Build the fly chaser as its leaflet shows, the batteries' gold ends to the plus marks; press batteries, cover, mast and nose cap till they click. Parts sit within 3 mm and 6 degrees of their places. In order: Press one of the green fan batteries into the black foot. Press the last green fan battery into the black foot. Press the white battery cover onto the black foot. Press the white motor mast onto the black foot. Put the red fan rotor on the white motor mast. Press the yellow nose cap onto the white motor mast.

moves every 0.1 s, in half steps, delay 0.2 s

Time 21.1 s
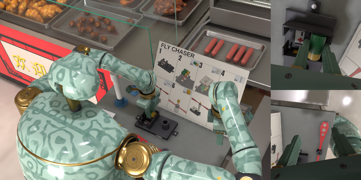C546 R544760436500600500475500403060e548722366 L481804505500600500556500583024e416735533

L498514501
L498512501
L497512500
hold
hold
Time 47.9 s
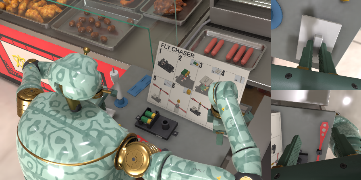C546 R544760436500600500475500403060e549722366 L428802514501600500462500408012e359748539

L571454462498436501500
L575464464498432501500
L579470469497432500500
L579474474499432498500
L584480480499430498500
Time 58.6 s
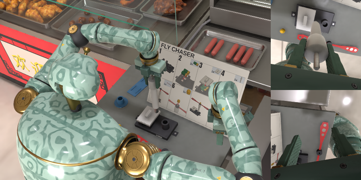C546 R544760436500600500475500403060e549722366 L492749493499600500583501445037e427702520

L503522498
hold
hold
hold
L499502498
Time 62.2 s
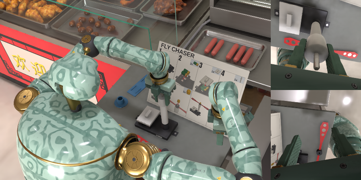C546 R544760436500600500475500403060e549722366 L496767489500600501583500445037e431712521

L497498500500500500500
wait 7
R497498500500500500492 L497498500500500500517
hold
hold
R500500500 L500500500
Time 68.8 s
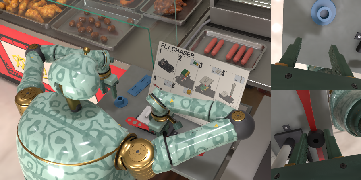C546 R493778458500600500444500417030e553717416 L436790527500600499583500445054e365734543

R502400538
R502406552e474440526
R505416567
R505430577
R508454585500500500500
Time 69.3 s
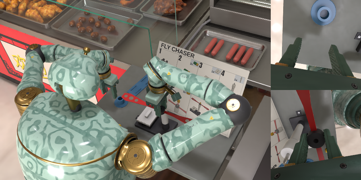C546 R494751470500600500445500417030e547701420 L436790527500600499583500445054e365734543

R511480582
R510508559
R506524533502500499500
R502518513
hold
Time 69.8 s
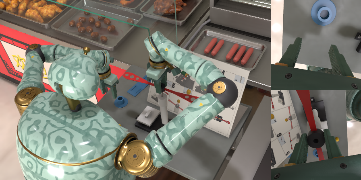C546 R496748487500600499445499417030e542698431 L436790527500600499583500445054e365734543

hold
hold
R499502498
R499506498
R499508498
R499510498
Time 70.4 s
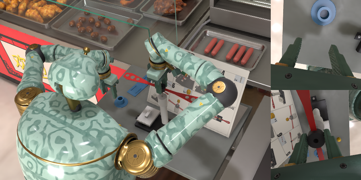C546 R496749488500600500445500417030e542699432 L436790527500600499583500445054e365734543

R499510498
R499510498
R499510498
R500510500
R500510500
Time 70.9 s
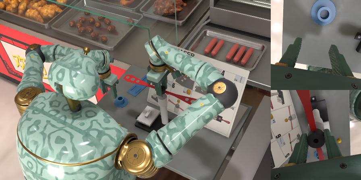C546 R496752488500600500445500417030e542701432 L436790527500600499583500445054e365734543

R499510498
R499510498
R499510498
R499510498
R500510500
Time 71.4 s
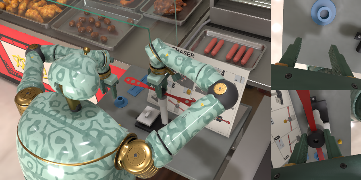C546 R496755488500600500445500417030e543703433 L436790527500600499583500445054e365734543

R500510500
R500508500
R499506498
R499504498
hold
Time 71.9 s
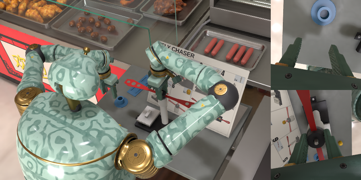C546 R496758488500600500445500417030e543704433 L436790527500600499583500445054e365734543

hold
R500500500500500500517 L500500500500498500488
hold
L499498498
hold
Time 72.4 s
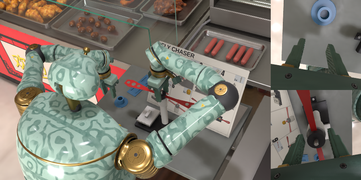C546 R496758488500600500445500417047e543704433 L436790527500600499584500445042e365734543

R499492498
R499476498
R502452499 L498498490502498499500
R503430498 L493494469502492499500
R518420485 L489492442504482499500
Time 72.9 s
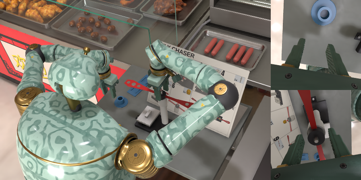C546 R496753488500600500445500417047e543701432 L435789526500600500584500446042e364734543

R547422462 L489494418509472499500
R574444446 L500502402513462498500
R592488433 L520518403513456498500
R600526430 L535536417512456496500
R600548430 L543550436508462494500
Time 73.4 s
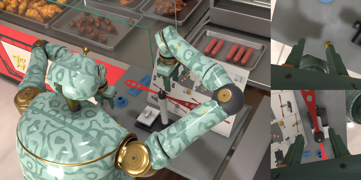C546 R511738477499600501445500417047e546695415 L436791504501599511596502473042e379729544

R596554428499500498500 L536554458507472495500
R594556429 L520550483503484498500
R593556430 L506536498
R589554435 L501516502
R577546443
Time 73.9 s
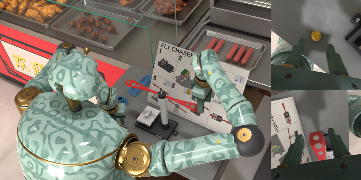C546 R538752458499600501445500417047e553709388 L444804495500599517600500495042e398735541

R559536456
R538522471
R517510486
hold
hold
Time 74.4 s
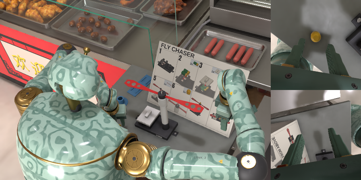C546 R552760448499600501445500417047e552716377 L444804495501599517600500494042e398736541

hold
hold
hold
R500498503
hold
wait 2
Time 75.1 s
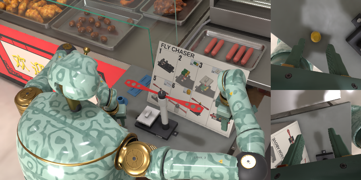C546 R552760449499600500445500417047e552716377 L444804495501599517600500494042e398736541

L499516506502500499500
L498534511
L498540511
L499534508
L499520506
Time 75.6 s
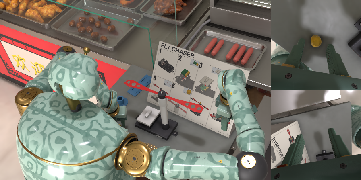C546 R552760449499600500445500417047e552716377 L443810497501598518600500494042e396741541

hold
hold
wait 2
L499500498500500500460
L499500498500500500460
L500500500500500500463
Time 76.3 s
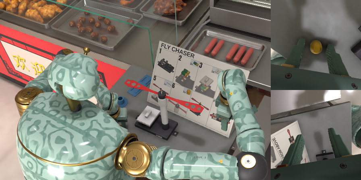C546 R552760449499600500445500417047e552716377 L443813498501598518600500494042e395743541

hold
L499496498
L499482498
L502462499
L511434495
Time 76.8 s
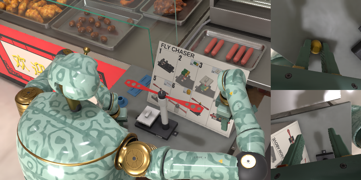C546 R552760449499600500445500417047e552716377 L443813498501598518600500494020e395742541

L521412488
L531402481
L539398475
L545396473e543416475
L549398473e540422470
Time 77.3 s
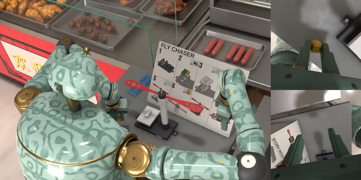C546 R552760449500600500445500417047e552716377 L449791495501598518600499495020e404721539

L553400475e535424466
L558402479e534430461
L566408483e535438456
L575414489e540450452
L587420498502502499500e544464452
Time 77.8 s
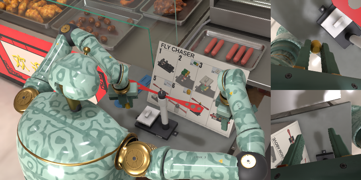C546 R552760449500600500445500417047e552716377 L464763488501598517600500495020e414700529

L592432506e549478451
L596448511502500499500e552492452
L592468513
L564502511
L532530507
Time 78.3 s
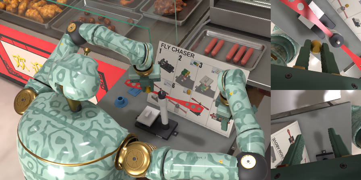C546 R552760449500600500445500417047e552716377 L489744488500599517600501494020e428695515

L511526505
hold
hold
hold
L500502500
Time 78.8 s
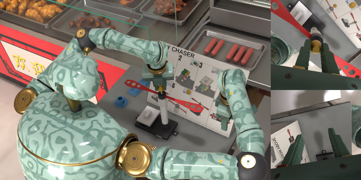C546 R552760449499600500445500417047e552716377 L496747490502598518600500494020e431699514

L502506499
L500510497498500501500
L500510497
L500510497
L502510499
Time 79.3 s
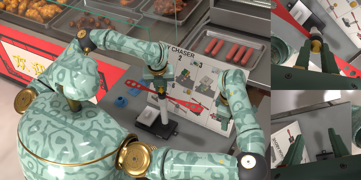C546 R552760449499600500445500417047e552716377 L496749489501599517600500494020e432700514

L500510500
L499510498
L499510498499500498500
L499508498
L499510498
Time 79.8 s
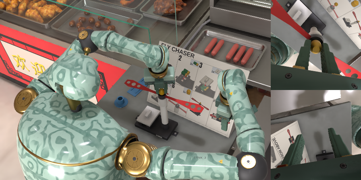C546 R552760449499600500445500417047e552716377 L496752489501599517600500494020e432702515

L499512498
L499514498
L499516498498500501500
L499518498
hold
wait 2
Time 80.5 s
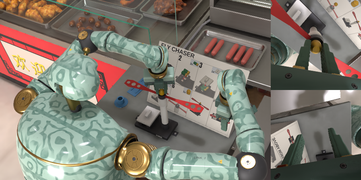C546 R552760449500600500445500417047e552716377 L496752489502598517600499494020e432702515

L499512498
L499504498
L499500498
L499496498
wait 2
L499498498500500500500
R499500498
hold
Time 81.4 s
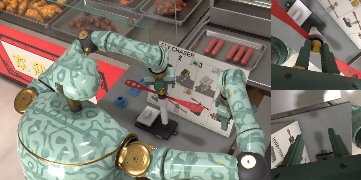C546 R552760449499600500445500417047e552716377 L496752489501599517600500494020e432702515

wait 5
L499498498500500500523
hold
hold
hold
L498496501
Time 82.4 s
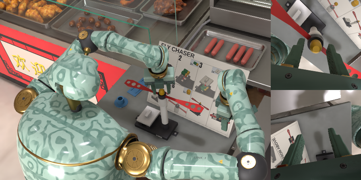C546 R552760449499600500445500417047e552716377 L496752489501599517600500494043e432702515

L499482498
L498464497
L494448495
L481440494
L445442492
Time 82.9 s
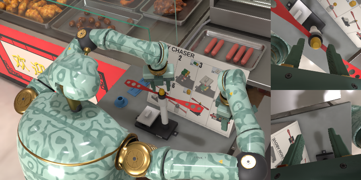C546 R552760449499600500445500417047e552716377 L496745489501599517600500494043e431697513

L413450490
L401464494
L403476495
L423486495
L449494497
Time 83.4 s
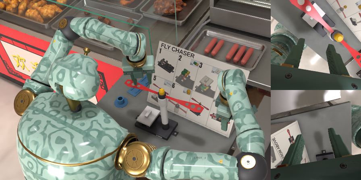C546 R552760449499600500445500417047e552716377 L474733486502599517600499494043e414685519

L474498498
L492500499
L497500500
hold
hold
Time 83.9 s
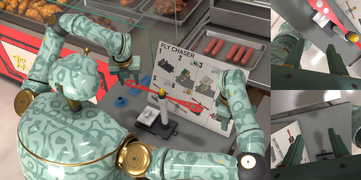C546 R552760449499600500445500417047e552716377 L468732486502599517600499494043e409683521

hold
hold
hold
hold
hold
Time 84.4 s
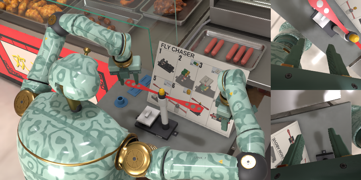C546 R552760449499600500445500417047e552716377 L468732486501599516600500494043e409683521

done
